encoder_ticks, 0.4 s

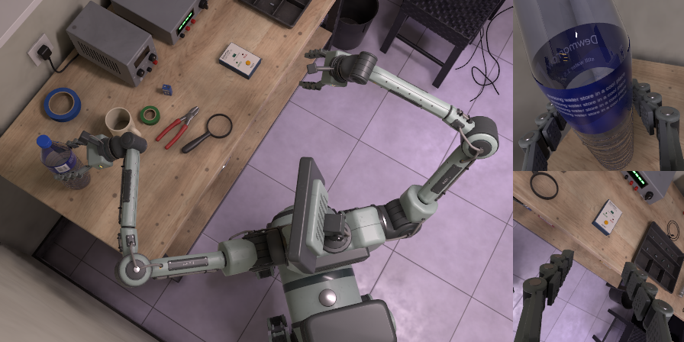R joints 163 28 -119 91 -42 69 163, 502 -25 302, 50 33 -80, 85 -39 37, 66. L joints 7 109 3 104 -136 99 87, 443 706 158, 11 91 -39, 99 -12 -2, 72. Torso joints 240. Camera -181 303 1665, 30 -9 -95, -23 -97 2
3904,2368,700,3085,1572,2836,3907,66,2127,3293,2081,3229,498,3169,3043,72,240

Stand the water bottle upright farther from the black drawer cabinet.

3905,2370,699,3088,1571,2836,3908,66,2128,3292,2079,3231,496,3170,3044,67,241
